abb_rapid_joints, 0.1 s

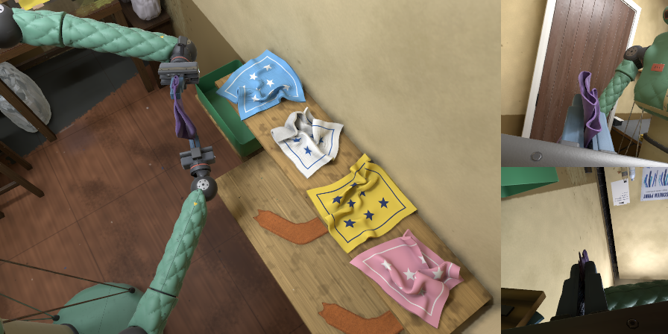R joints 25 5 -41 77 -67 32 -92, 800 240 1005, 34 94 8, -94 34 0, 4. L joints 75 47 -93 79 7 92 -106, 779 209 1276, -51 -82 26, -85 53 0, 4. Torso joints 930. Base. Camera 624 -423 2079, 23 37 -90, 83 -55 -2
T_ROB_R: MoveAbsJ [24.7,4.5,-41.2,77.2,-66.6,31.5,-92.4], vmax, fine, tool0;
T_ROB_R: g_MoveTo 3.8;
T_ROB_L: MoveAbsJ [74.8,46.6,-93.2,78.9,6.8,92.3,-106.3], vmax, fine, tool0;
T_ROB_L: g_MoveTo 4.2;
Set_torso [930.4];
Set_base [0.0,0.0,0.0];

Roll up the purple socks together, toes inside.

T_ROB_R: g_MoveTo 0.4;
T_ROB_L: MoveAbsJ [74.6,47.4,-93.2,79.6,6.6,91.8,-106.2], vmax, fine, tool0;
T_ROB_L: g_MoveTo 4.0;
